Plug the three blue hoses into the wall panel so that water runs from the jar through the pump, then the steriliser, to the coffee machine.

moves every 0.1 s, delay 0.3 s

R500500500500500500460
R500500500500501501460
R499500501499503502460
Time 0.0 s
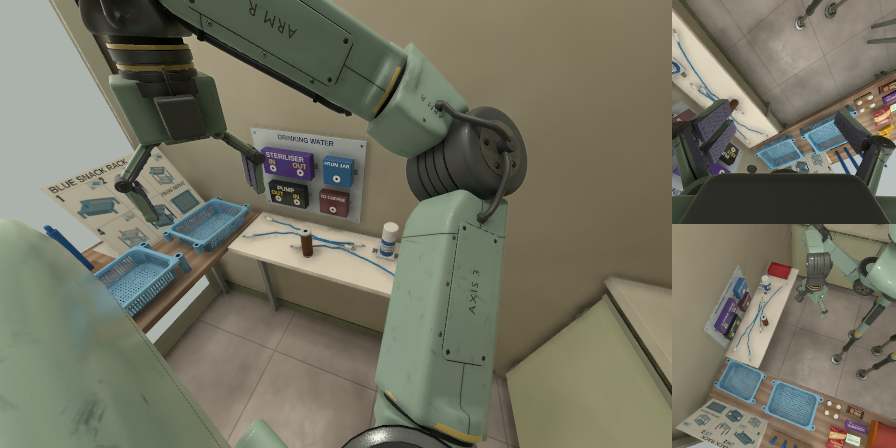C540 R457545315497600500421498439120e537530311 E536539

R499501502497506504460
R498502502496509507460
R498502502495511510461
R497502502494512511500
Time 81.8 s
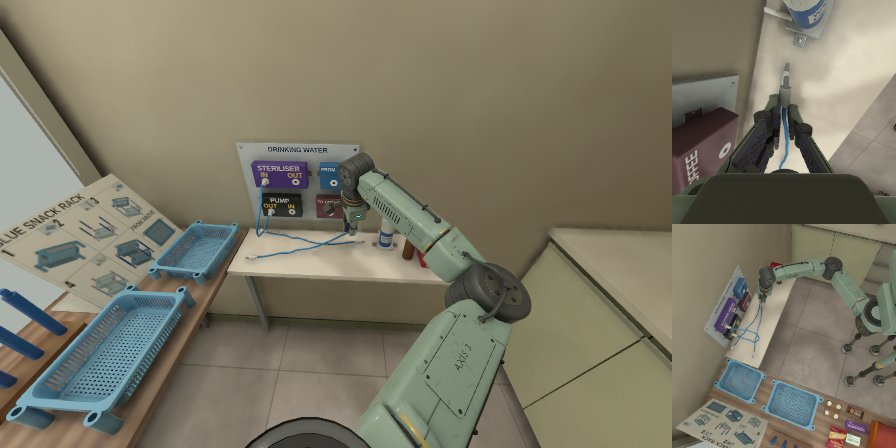C538 R515617394500595531531529409009e565583303 E484538

R519474504505483492500
R516473504504482492500
R512472503501482491500
R508472502499482491500e498479500
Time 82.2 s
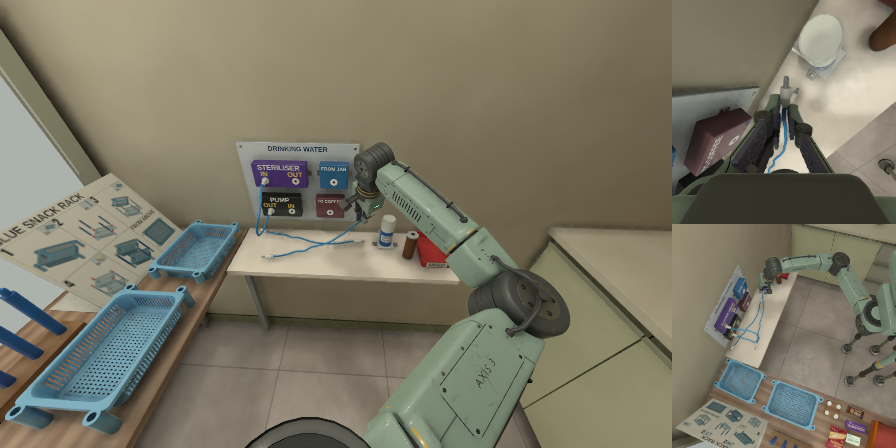C538 R523608396500591541552535422009e568580298 E484538

R500472501497482491500e493477506
R492473499495482492500e489477510
R483478498492483493500e483478516
R477482496491484493500e481479517
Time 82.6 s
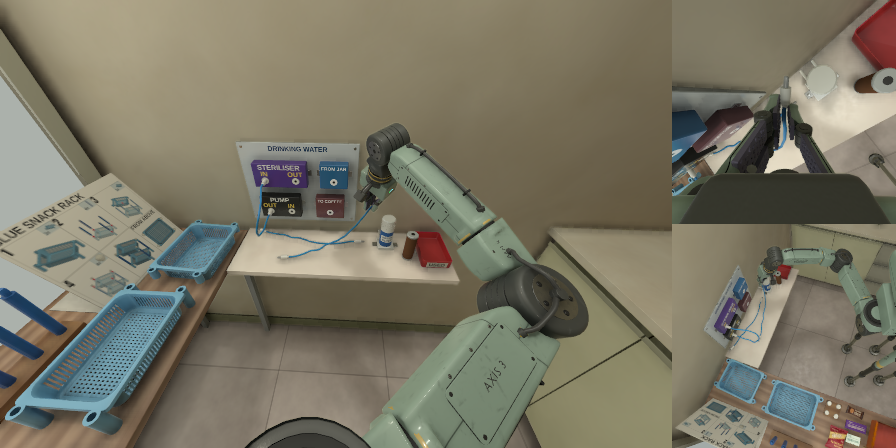C538 R529595397500590543576528441009e568571297 E484538

R473486494490484494500e479482518
R470489493489484495500e477485519
R469493493488484496500e475487520
R468495493488484496500e474482518
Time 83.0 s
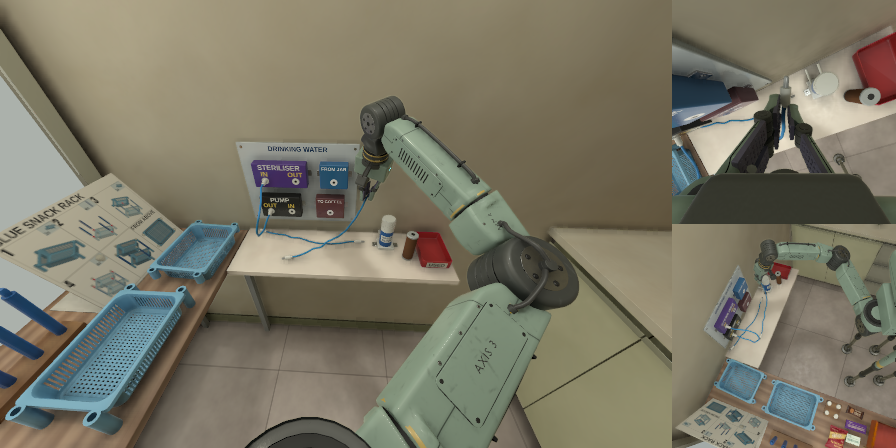C538 R523587396500594535589516457009e563565302 E484538

R467496493488484497500e472480517
R469497494488485498500e471485517
R472498497489487500500e472493517
R478499500491490500500
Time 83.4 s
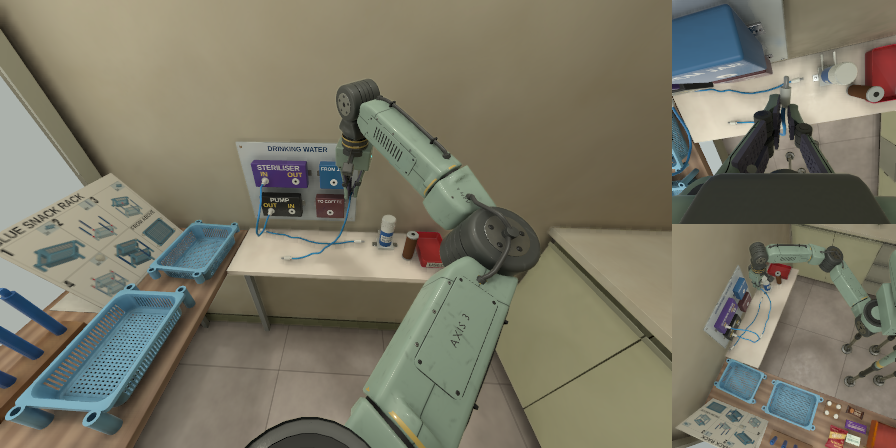C538 R509584393500599517598503480009e550556311 E484538

R487500501
R495500502498498500500
R500500501
hold
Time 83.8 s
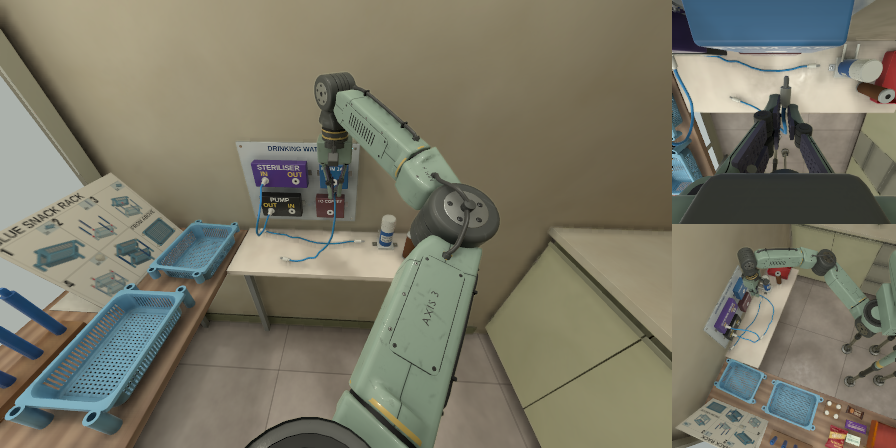C538 R498582392500600502600501497009e540554318 E484538

hold
hold
hold
hold
